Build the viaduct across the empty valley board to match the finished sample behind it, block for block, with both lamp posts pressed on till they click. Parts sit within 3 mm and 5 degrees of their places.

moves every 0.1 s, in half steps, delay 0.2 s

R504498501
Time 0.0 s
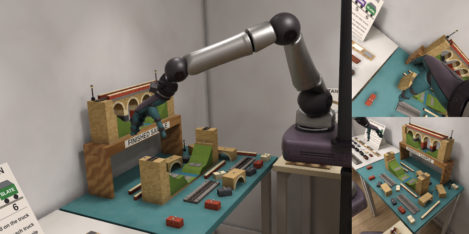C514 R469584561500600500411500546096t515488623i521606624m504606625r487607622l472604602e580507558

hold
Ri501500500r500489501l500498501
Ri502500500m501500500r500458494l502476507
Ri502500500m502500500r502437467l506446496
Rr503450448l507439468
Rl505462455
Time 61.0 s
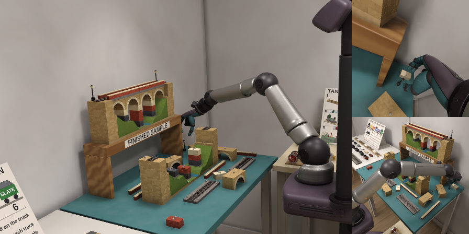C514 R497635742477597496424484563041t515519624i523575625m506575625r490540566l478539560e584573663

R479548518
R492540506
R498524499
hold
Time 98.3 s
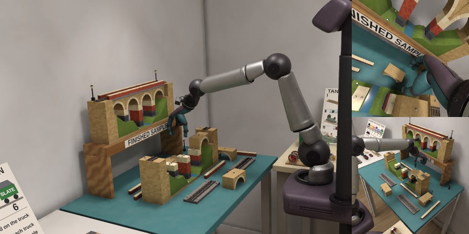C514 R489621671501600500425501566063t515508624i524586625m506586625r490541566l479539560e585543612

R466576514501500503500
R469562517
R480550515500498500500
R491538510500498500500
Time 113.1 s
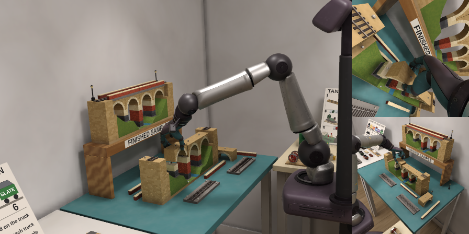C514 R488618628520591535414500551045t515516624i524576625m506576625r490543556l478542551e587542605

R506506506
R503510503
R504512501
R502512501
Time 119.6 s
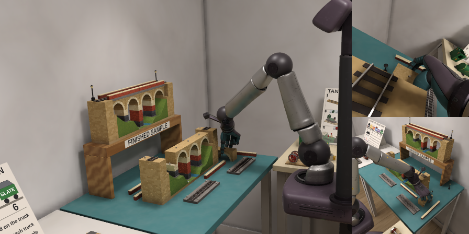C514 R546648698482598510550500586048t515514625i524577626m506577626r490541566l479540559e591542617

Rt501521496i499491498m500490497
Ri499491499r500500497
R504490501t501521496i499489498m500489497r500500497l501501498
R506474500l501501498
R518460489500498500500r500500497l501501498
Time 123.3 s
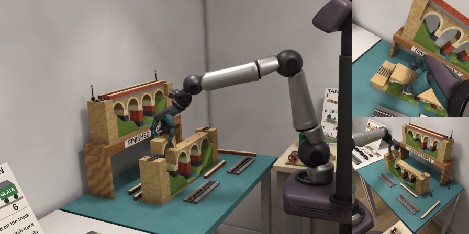C514 R477605609489598482414500551045t516516624i523576625m506576625r490542556l478542551e595539604

hold
hold
R502500501502500501500
R499502497503498499500t500521496
R497506495503496499500
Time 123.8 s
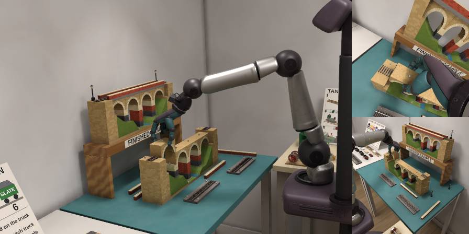C514 R477607609489598482413500550045t516516624i523576625m506576625r490542556l478542551e595539604

R499508497
R501510498
R504512501
R502512501
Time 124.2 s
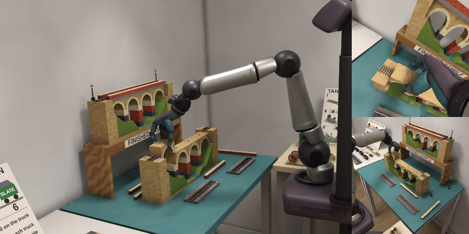C514 R476609608490598483413500548045t515516624i523576625m506576625r490542556l478542551e594539604

R504514501
R504514501
R504514501
R502512501
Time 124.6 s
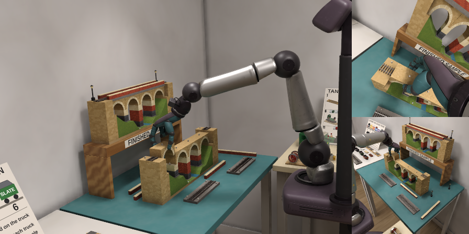C514 R477611608490598483413500549045t515516624i523576625m506576625r490542556l478542551e593540604

R502512501
R502512501
R504512501
R504512501
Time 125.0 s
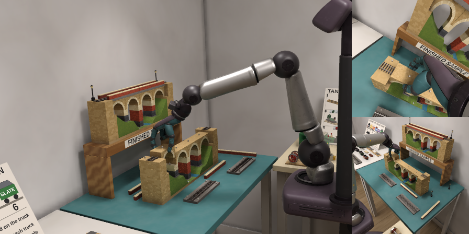C514 R476614608490598483413500549045t515516624i523576625m506576625r490542556l478542551e593540604

R504512501
R502512501
R502512501
R502510501
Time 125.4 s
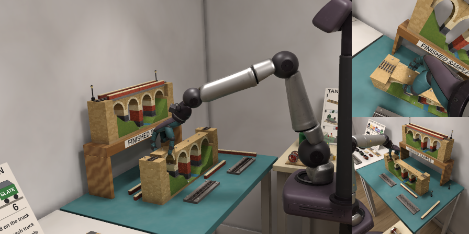C514 R476616608490598483413500549045t515516624i523576625m506576625r490542556l478542551e592540604

R504510501
R504512501
R504512501
R502512501
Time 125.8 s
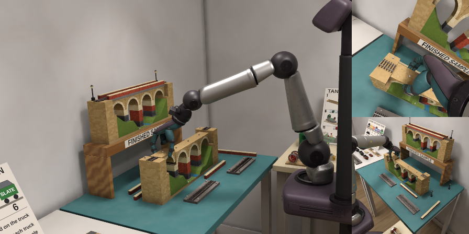C514 R476619608490598483413500549045t515516624i523576625m506576625r490542556l478542551e591540604

R502512501
R502510501
hold
hold
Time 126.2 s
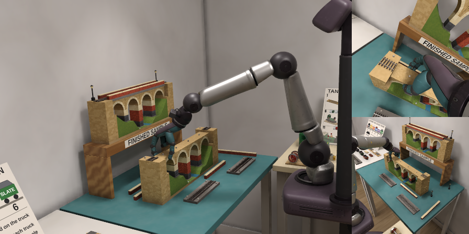C514 R476621608490598483413500548045t515516624i523576625m506576625r490542556l478542551e591541604

Rt501515498i500493500m499493499
R502498501t500504500i500498500m500498500
Rt500499500i500501500m500501500
Rt500497500i500503500m500503500
Rt500495500i500505500m500506500
R504494501t500494500i500507500m500508500r500499504l500499504
R504480501t500496500m500505500l500499503
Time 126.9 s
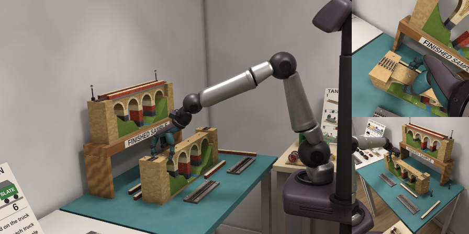C514 R476621608490598483413500549052t515512624i524579625m506579625r490542556l478542551e590541604

R504462501500496500500t500508500i500493500m500493500r500498509l501498508
R494444504500488500500t500513500i500488500m500488500
R487432508503476499500t500512500i500488500m500488500
R479430514504466499500t500511500i500494500m500493500l500500501
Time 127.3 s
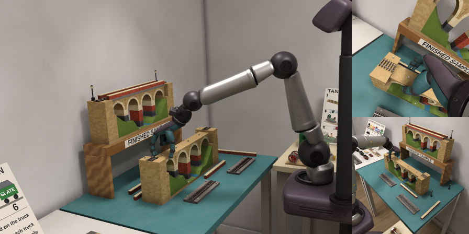C514 R476616608491598483411500547046t515516625i524576626m506577626r490540565l479539559e592540604

R474438515505458497500t500503500i500494500m500495500
R468448519505454497500t500503500m500495500
R461462521504454499500t500502499i500498499m500498499
R460488525504454501500t500510498i499496499m500495498r500500498l500500498
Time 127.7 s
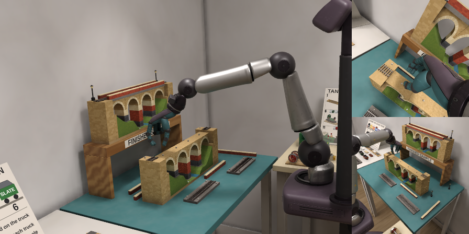C514 R472606610496599484403500526029t515524625i524568626m506568626r490540566l479539560e589542610

R463516524506454502500t500503500i500498500m500498500r499500500l500500499
R468540519506454502500t500507498i500495499m500496499r500500498l500500499
R474548515506454502500t500497501i500501501m500502501r500500501l500500501
R482552511506454502500
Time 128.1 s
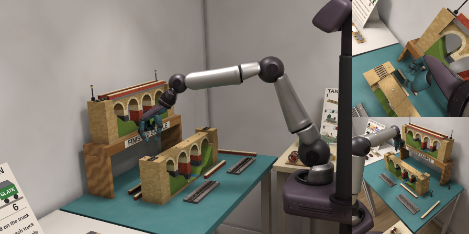C514 R465606614500599487400500498019t515530624i524564625m506564625r490540565l479539559e580547618

R487554508506454502500i500503501
R489556507506454502500
R492556506506454502500
R494556504504454501500
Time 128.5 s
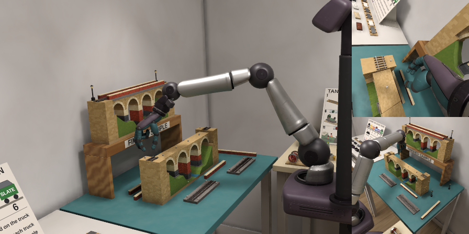C514 R462616616503600491404500471024t515528624i523566626m506566625r490540566l478539560e573553626

R496556505503454503500
R497556503503454503500
R497556503505454504500
R497556501505454504500
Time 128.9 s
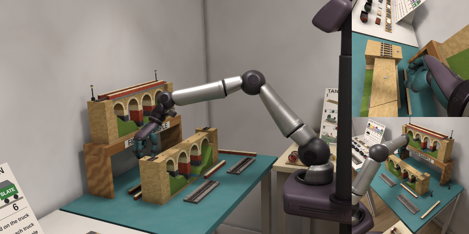C514 R460626617503600495416500446024t515528624i523566626m506566625r490540566l478539560e567561633

R500556500505454504500
R501558503503454505500
R502560501503456505500
R501562503503462505500
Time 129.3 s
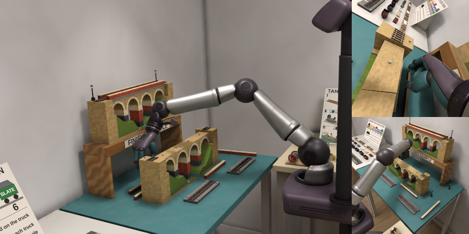C514 R460636617502600498434500425024t515528624i523566626m506567625r490540566l478539560e561569638

R502564501503470503500
R502556501501480503500
R502544501
R502524501
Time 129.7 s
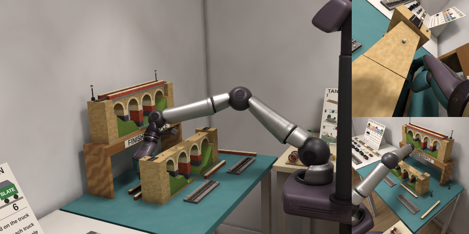C514 R460647617500600500450500413024t515528624i523566626m506567625r490540566l478539560e557577641

hold
hold
hold
R502500501
